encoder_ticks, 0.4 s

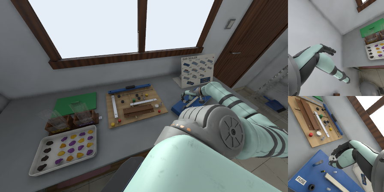R joints -56 41 51 106 106 -63 -16, 101 -621 941, 1 0 -100, 98 -19 1, 15, tips 12 25 105, 20 52 106, 6 52 106. L joints 13 130 20 107 143 -83 55, 385 328 1344, 0 0 -100, -100 0 0, 81, tips 13 10 103, 18 -89 104, 3 -90 105. Torso joints 318. Base. Head -52 44. Camera 68 -65 1449, 41 -57 -72, -79 -62 4
1408,2513,2630,3255,3253,1331,1865,15,12,25,105,20,52,106,6,52,106,2191,3528,2280,3263,3676,1108,2678,81,13,10,103,18,-89,104,3,-90,105,318,0,0,2048,1457,2548

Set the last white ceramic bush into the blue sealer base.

1494,2447,2644,3159,3251,1247,1766,0,14,32,103,19,47,104,5,49,105,2191,3528,2280,3263,3676,1108,2678,81,13,10,103,18,-89,104,3,-90,105,318,0,0,2048,1458,2548
